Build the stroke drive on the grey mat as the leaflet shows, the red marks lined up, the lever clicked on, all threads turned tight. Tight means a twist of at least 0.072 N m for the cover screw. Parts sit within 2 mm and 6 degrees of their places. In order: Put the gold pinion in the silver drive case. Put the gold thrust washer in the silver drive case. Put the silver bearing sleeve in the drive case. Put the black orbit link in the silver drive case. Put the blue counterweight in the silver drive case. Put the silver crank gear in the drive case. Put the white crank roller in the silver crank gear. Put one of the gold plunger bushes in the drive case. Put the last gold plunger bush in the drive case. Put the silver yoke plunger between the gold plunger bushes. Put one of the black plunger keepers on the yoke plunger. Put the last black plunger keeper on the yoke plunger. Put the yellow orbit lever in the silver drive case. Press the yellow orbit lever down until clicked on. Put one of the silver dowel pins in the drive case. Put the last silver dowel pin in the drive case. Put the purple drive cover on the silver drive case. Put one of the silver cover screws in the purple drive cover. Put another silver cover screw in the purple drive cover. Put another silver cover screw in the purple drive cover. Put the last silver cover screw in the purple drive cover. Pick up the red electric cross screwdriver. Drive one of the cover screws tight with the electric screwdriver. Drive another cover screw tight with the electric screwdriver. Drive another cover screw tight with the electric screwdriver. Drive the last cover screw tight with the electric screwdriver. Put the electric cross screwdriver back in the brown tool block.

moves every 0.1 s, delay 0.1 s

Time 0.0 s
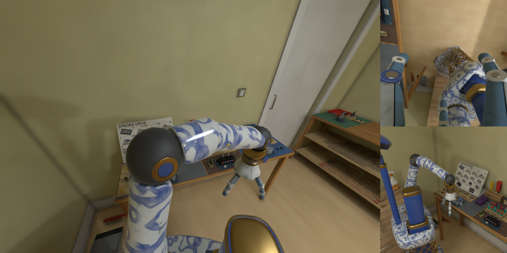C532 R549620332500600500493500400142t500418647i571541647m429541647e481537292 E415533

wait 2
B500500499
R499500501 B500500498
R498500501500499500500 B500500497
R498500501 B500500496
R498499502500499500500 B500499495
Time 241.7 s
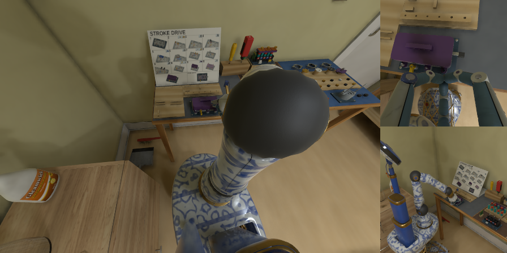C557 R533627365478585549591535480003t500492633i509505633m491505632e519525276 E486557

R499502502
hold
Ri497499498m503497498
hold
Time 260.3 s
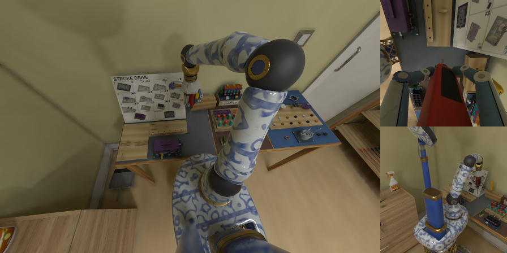C557 R496625375500600500539499592041t500472645i525514646m474515646e535533308 E486557

R462505447e480489472
R467508454e484493480
R473513463e489497491
R483517477e496501504
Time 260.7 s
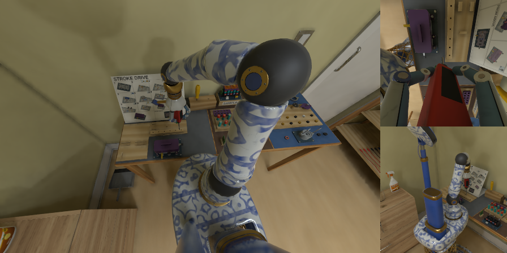C557 R478629349500600500541499591041t500473645i525514646m474515646e527528296 E486557

R491518490
R497511498
hold
R500499499
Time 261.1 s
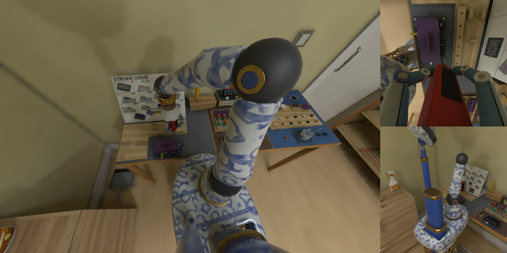C557 R473636343500600500541500591041t500473645i525514646m474515646e526529299 E486557

hold
hold
R500500499501500500500i456478466m545476465
R500502498501500499500
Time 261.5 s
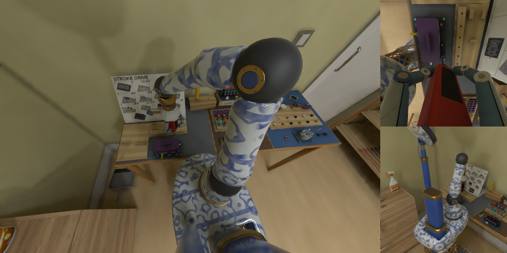C557 R473636343500600500541501591041t500473645i525514646m474515646e526529299 E486557

R501503497501499499500
R501503497
R500503498501500500500
R500504499
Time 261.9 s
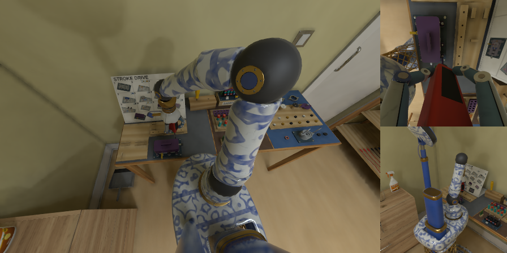C557 R474638342501600501540499592041t500473645i525514646m474515646e525529299 E486557

R500504500
R500503500
R500503500
R500504500
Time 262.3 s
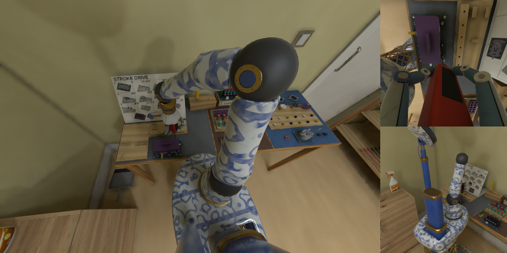C557 R473640342501600502540498592041t500473645i524514646m474515646e525529300 E486557

R500505500
hold
R501506500t500532482i456478466m545477465
hold
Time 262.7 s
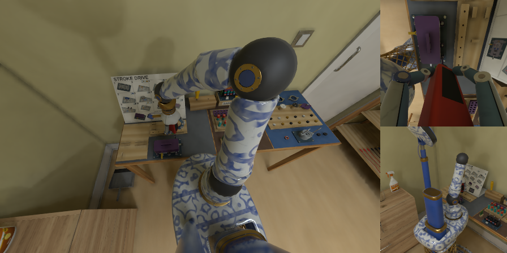C557 R473640342501600502540498592041t500473645i524514646m474515646e525529301 E486557

Rt500533481i458476467m543475467
hold
hold
hold
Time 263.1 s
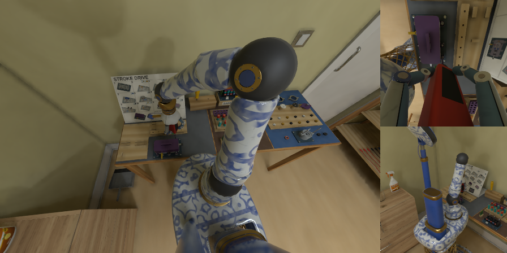C557 R473640342501600502540498592041t500473645i525514646m474515646e525529301 E486557

hold
hold
hold
R500505500
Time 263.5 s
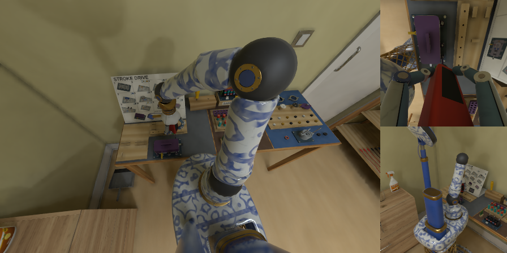C557 R473640342501600502540498592041t500473645i525514646m474515646e525529301 E486557

hold
hold
R500505500
hold
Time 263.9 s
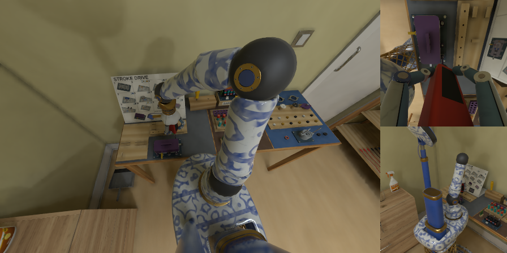C557 R473640342501600502540498592041t500473645i525514646m474515646e525529301 E486557

hold
hold
hold
R500505500
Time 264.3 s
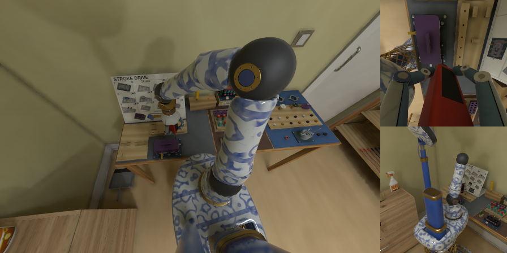C557 R473641342501600502540498592041t500473645i525514646m474515646e525529301 E486557

hold
hold
hold
hold
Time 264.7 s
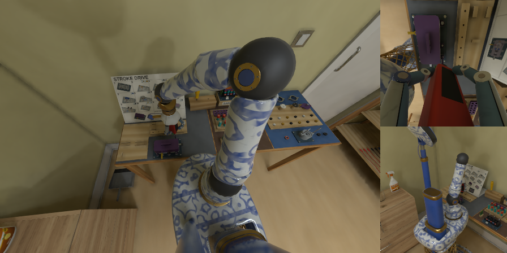C557 R473641342501600502540498592041t500473645i525513646m475516646e525530302 E486557

hold
R500504500
Ri455479466m540472468
hold
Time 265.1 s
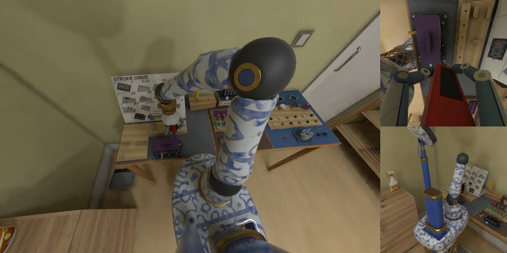C557 R473641342501600501539498592041t500473645i529510646m478518645e525530302 E486557

Ri451483465m535469469
hold
Ri450485466m534468470
R499501501500498500500
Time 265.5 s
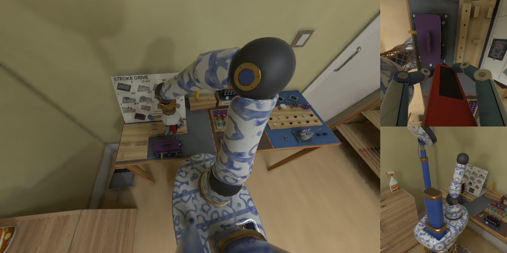C557 R473641342501600501538499592041t500473645i529510646m480519645e525530302 E486557

R500499501500493500500i450486466m534467469
R500499500501490500500
R500498500501489500500i450484465
R500496500500494501500
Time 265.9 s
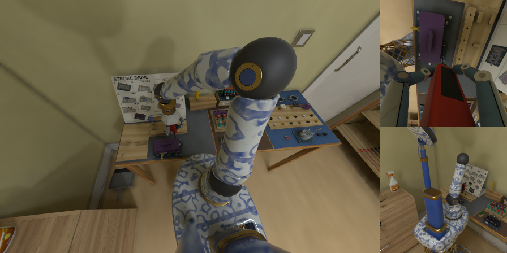C557 R473641342501600502525498597041t500473645i527513646m476516646e526530302 E486557

R500493500i453481466m539471467
R499487501
R495481502500503500500i458476466m543476466
R482479502501505500500
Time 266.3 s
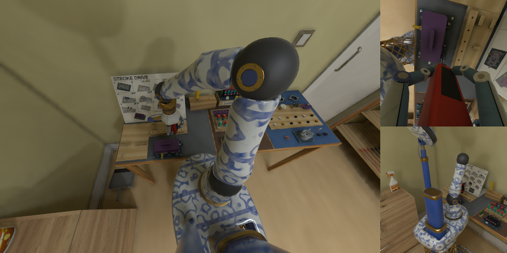C557 R473640341500600501521499598041t500473645i525514646m474514647e526529301 E486557

R470481501501507501500
R463496499500508501500e490510524
R460500497500509501500
R462500494501508501500
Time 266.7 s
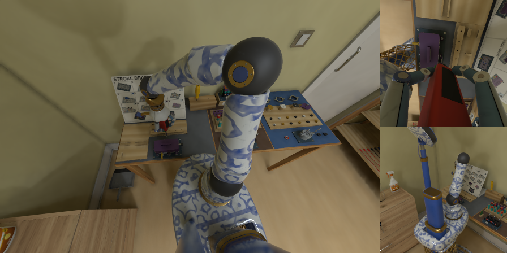C557 R462635342500600502530498595041t500473645i524513646m473514646e523531305 E486557

R468501492501506501500
R478503493500504500500
R487505495500502500500
R494503497500501501500
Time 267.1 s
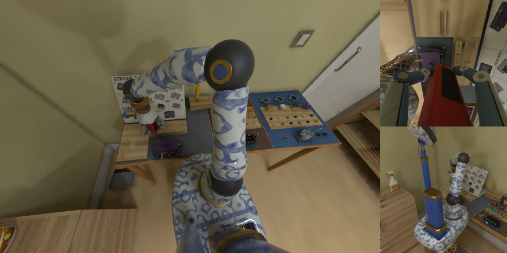C557 R447636339500600502540498592041t500473645i524513646m473514646e515535312 E486557

hold
hold
R500499500
hold
R499501500500500499500
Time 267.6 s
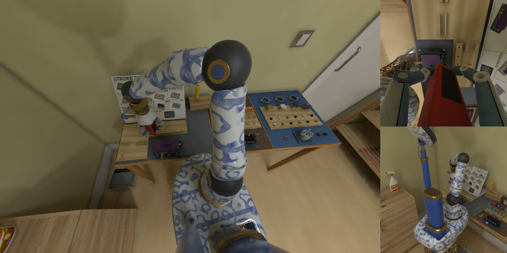C557 R446637338500600502540498591041t500473645i524513646m473514646e514535313 E486557

R499503500500500497500
R499504500
R498503500
R500503500
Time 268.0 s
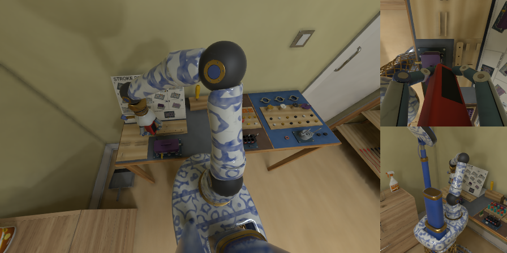C557 R446638338502600502540497591041t500473645i524513646m473514646e513536314 E486557

R500504500
R500504500
R500504500
R500505501
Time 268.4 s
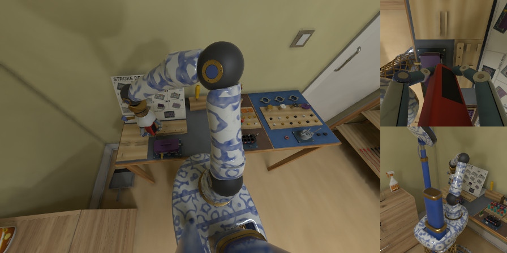C557 R445640339502600502540497591041t500473645i524513646m473514646e512537315 E486557

R500505501
R500506500
hold
hold
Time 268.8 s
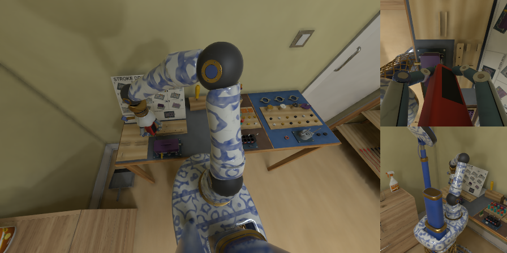C557 R445640339502600502540497592041t500473645i524513646m473514646e511537316 E486557

hold
hold
hold
hold
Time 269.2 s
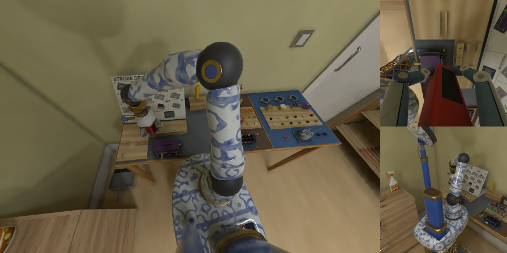C557 R445640339502600502540497592041t500473645i524513646m473514646e511537316 E486557

hold
hold
R501505500
hold
